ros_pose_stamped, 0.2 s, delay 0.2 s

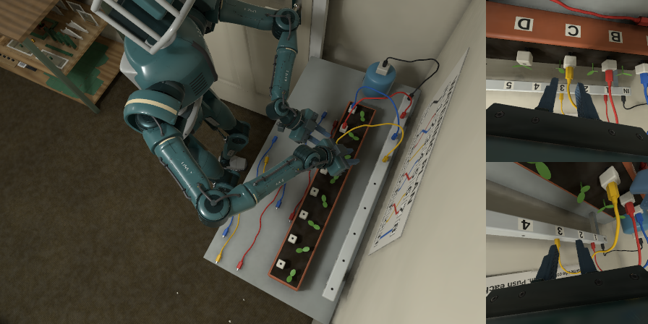R 628 -154 1003, 67 39 -63, -55 84 -6, 30. L 537 -82 955, 79 -12 -60, 26 95 15, 30. Base. Camera 506 -619 2026, -20 35 -92, 97 21 -13
right_pose: {position: {x: 0.6281, y: -0.1540, z: 1.0032}, orientation: {x: -0.270, y: 0.861, z: 0.096, w: 0.420}}
right_gripper: {position: 0.0303}
left_pose: {position: {x: 0.5371, y: -0.0824, z: 0.9547}, orientation: {x: 0.150, y: 0.883, z: 0.009, w: 0.445}}
left_gripper: {position: 0.0304}
base: {forward: 0.0000, left: 0.0000, turn_left: 0.000}

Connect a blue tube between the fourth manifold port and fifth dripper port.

right_pose: {position: {x: 0.5334, y: -0.1652, z: 1.0142}, orientation: {x: -0.329, y: 0.881, z: 0.058, w: 0.335}}
left_pose: {position: {x: 0.5229, y: -0.0821, z: 0.9652}, orientation: {x: 0.262, y: 0.889, z: 0.043, w: 0.373}}
base: {forward: -0.0001, left: -0.0002, turn_left: 0.000}
